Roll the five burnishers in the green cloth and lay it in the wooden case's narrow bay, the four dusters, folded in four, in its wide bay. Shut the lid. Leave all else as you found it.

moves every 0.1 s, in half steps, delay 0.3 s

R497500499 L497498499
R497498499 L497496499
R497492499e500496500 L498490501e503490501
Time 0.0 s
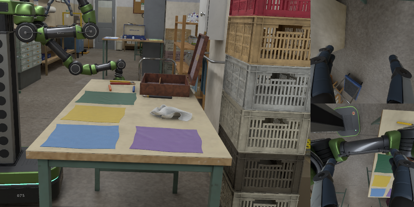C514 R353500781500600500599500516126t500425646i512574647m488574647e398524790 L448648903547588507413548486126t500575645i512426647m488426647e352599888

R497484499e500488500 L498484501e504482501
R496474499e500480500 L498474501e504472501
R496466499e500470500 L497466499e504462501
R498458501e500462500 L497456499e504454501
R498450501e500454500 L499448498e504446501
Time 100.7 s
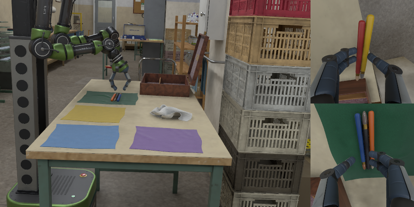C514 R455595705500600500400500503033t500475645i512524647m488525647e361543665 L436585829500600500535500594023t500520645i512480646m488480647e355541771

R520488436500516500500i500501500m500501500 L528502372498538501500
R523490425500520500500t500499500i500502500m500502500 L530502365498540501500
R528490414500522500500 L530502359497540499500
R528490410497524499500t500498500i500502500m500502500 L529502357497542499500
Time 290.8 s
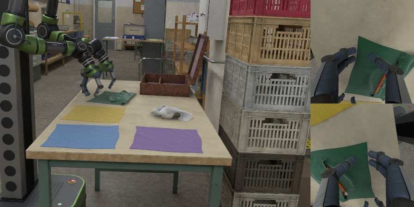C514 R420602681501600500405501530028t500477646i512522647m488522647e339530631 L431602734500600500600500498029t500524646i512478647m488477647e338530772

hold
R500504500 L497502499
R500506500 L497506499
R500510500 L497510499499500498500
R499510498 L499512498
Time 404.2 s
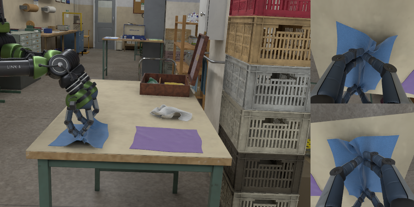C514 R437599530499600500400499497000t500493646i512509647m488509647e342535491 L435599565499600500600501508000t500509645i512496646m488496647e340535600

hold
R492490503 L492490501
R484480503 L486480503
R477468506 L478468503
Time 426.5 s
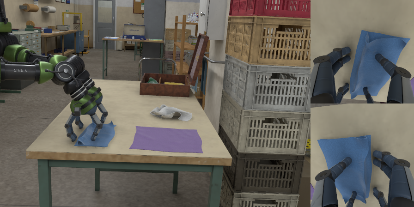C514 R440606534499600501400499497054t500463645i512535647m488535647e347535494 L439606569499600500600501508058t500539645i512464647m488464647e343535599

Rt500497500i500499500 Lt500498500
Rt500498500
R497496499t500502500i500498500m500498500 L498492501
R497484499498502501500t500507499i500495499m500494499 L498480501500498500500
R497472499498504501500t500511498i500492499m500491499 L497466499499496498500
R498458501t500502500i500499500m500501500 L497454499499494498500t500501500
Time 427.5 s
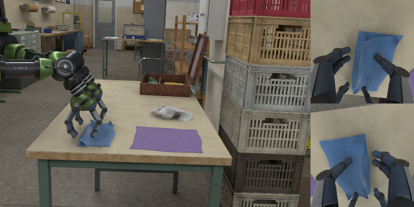C514 R440601534499600500400499499050t500466645i512533646m488533646e347535493 L439600569500600500599500511055t500536645i512464647m488464647e342535599

R498456482500510500500m500500499 L505470496500480500500t500497500i500502500m500502500
R497458472500510500500t500501500i500499500m500499500 L508472493500476500500t500498500
R495458461500510500500 L511472490500470500500t500497500i500503500m500503500
R492458452500512500500 L513472489500464500500t500499500i500501500m500501500
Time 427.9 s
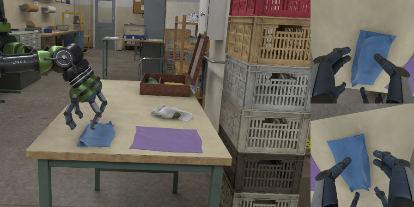C514 R440593533500600500400500504052t500465645i512534646m488534646e346535493 L440594569500600500598500518054t500536645i512465647m488465647e343535599

R491458444498512501500 L517474488500460500500
R491458437498512501500t500501500i500499500m500499500 L518476485500456500500i500501500m500501500
R491458436500512500500t500503500i500498500m500498500 L518478485500454500500
R490460434500512500500t500501500i500499500m500499500 L519480483500452500500t500499500
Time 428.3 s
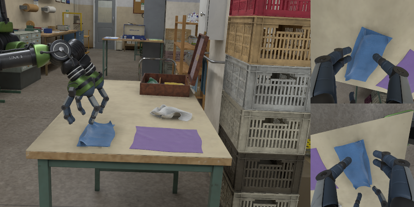C514 R439587526500600500401500510050t500466646i512533646m488533647e343535491 L442589567500600500593500536050t500534645i512467647m488467647e347534597

R489462436500512500500i500499500 L518482483500452500500t500497500i500502500m500502500
R489464438498512501500t500501500i500499500m500499500 L517484482502452499500t500499500i500501500m500501500
R489466443498510501500t500501500 L515488482502454499500t500497500i500503500m500503500
R489468449498510501500 L513490483500456500500t500499500i500501500m500501500
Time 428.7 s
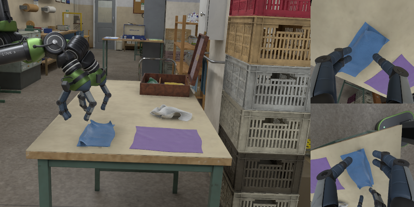C514 R438580515500600500401500517048t500467646i512532646m488532647e339535490 L445586564500600499581500559049t500533645i512468647m488468647e353533593

R489470455499508498500 L509496484500458500500
R489470462499508498500 L507498483500460500500t500501500
R488472464500506500500 L506504481500460500500
R488472464500506500500 L504508482500458500500
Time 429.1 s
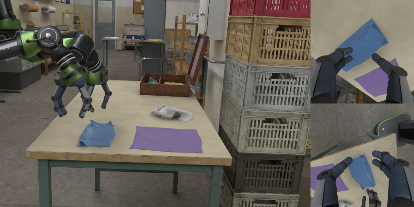C514 R436575507500600500403500522046t500468646i512531646m488531647e337535489 L448585561500600500564500577045t500531646i512469647m488469647e360531589

R488472466500506500500 L506512481500458500500
R487472468498508501500 L504516482500458500500
R488474470 L506516479500458500500
R488476472498506501500 L504518480500460500500
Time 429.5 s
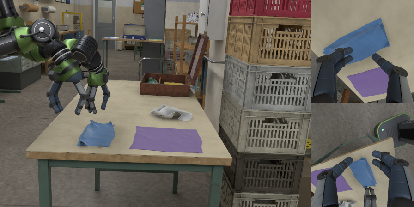C514 R434571501500600500403500526046t500468646i512531646m488531647e335535489 L449586558500600500544500590046t500532646i512469647m488469647e365529585

R487478475500506500500 L504518482500462500500
R488480479 L502518482500466500500
R490482482500504500500 L502516487500472500500
R491486486 L501514489500478500500
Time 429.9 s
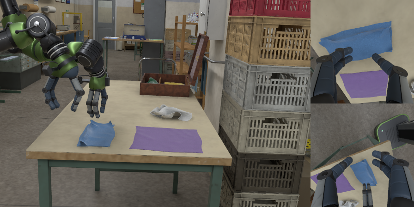C514 R433567496500600500404500529046t500468646i512531646m488531647e334535489 L450589555500600500523500597046t500532646i512469647m488469647e371526581

R493492492 L500510494500484500500
hold
hold
hold
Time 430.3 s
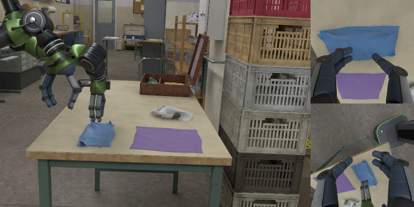C514 R432565493500600500405500531046t500468646i512531646m488531647e333535490 L450592553500600500509500600046t500532646i512469647m488469647e375524579

hold
hold
R498498501
R497498503
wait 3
L497506499500498500500
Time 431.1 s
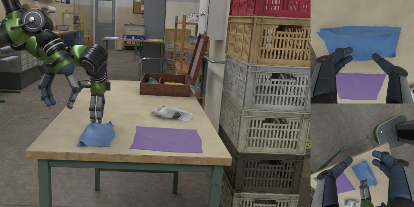C514 R431564493500600500405500531046t500468646i512531646m488531647e333535490 L450592552500600500508500600046t500532646i512469647m488469647e375524578

L497514499498496501500
L497524499498494501500
L497530499498492501500
L495536498500490500500
L495538498500490500500
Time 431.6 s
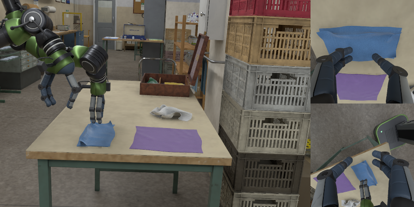C514 R431564493500600500405500531046t500468646i512531646m488531647e333535490 L450594552500600500506500600046t500532646i512469647m488469647e376524578

L495538498500490500500
L496536499497490499500
L497530499497492499500
L497524499
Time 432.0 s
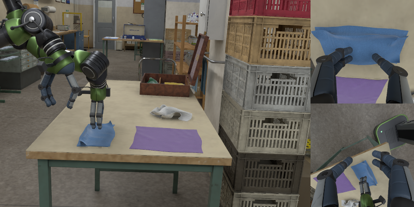C514 R431565493500600500405500531046t500468646i512531646m488531647e333535490 L450599552500600500501500600046t500532646i512469647m488469647e378522577

L497516499500496500500
hold
hold
hold
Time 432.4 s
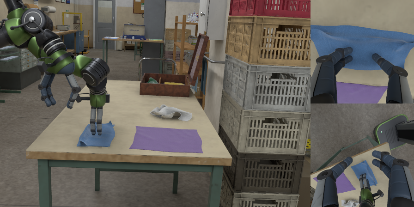C514 R431564493500600500405500531046t500468646i512531646m488531647e333535490 L450604551500600499497501600046t500532646i512469647m488469647e380521576

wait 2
L499500503
L499502503
L499506503
L498506501
L498506501
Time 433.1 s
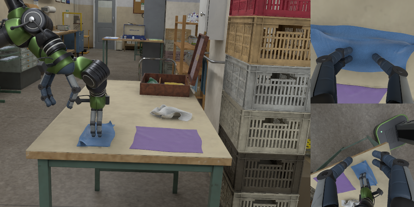C514 R431564493500600500405500531046t500468646i512531646m488531647e333535490 L450605551500600499496501600046t500532646i512469647m488469647e380521575

hold
hold
Lm500499500
Lt500499500i500499500
